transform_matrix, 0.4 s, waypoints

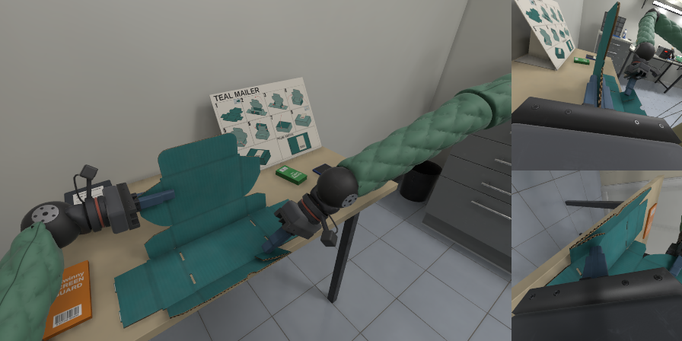R 716 89 40, 22 70 -68, -3 71 71, 0. L 874 254 162, 4 -100 -9, -100 -4 3, 3. Base. Camera 385 313 504, 73 -43 -54, -52 -85 -2
right matrix: -0.974 -0.031 0.225 0.716 0.138 0.705 0.695 0.089 -0.180 0.708 -0.683 0.040; gripper: 0.000
left matrix: 0.033 -0.999 0.036 0.874 -0.087 -0.038 -0.995 0.254 0.996 0.030 -0.088 0.162; gripper: 0.003
base: 0.000 0.000 0.000

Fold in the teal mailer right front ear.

right matrix: -0.974 -0.033 0.226 0.777 0.137 0.705 0.695 0.072 -0.182 0.708 -0.682 0.050
left matrix: 0.037 -0.999 0.040 0.875 -0.086 -0.043 -0.995 0.254 0.996 0.033 -0.087 0.159; gripper: 0.000
